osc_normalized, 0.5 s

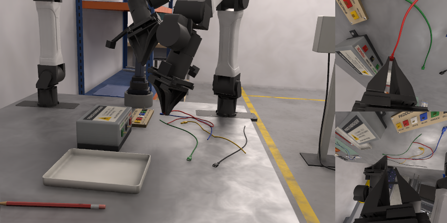R 182 28 1042, 58 35 -73, -81 38 -45, 20. L 324 113 939, 11 -35 -93, 52 82 -25, 9. Camera 1118 141 1168, -96 -3 -28, -5 100 4

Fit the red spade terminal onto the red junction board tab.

[0.000, 0.000, 0.000, 0.000, 0.000, 0.000, 0.47, -0.109, 0.046, 0.189, -0.261, 0.332, 0.323, 1.00]
